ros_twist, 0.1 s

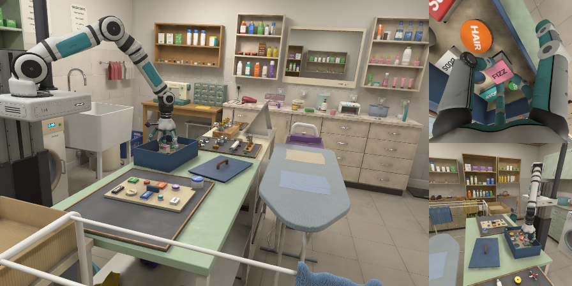R 415 464 64, 0 0 -100, 10 100 0, 43, tips 0 -30 146, 90 -29 145, 17 24 146, -17 23 146, -89 -29 146. Base. Camera 1086 -906 519, -27 92 -27, 95 30 7

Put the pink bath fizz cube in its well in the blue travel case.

twist: {linear: {x: -0.005, y: 0.001, z: -0.035}, angular: {x: -0.01, y: 0.01, z: 0.08}}
gripper: {position: 0.028}
thumb: {thumb_x: 0.000, thumb_y: -0.008, thumb_z: 0.016}
index: {index_x: 0.000, index_y: 0.000, index_z: 0.000}
middle: {middle_x: 0.021, middle_y: 0.009, middle_z: 0.010}
ring: {ring_x: -0.013, ring_y: 0.008, ring_z: 0.002}
little: {little_x: 0.000, little_y: 0.000, little_z: 0.000}
cmd_vel: {linear: {x: 0.000, y: 0.000}, angular: {z: 0.00}}
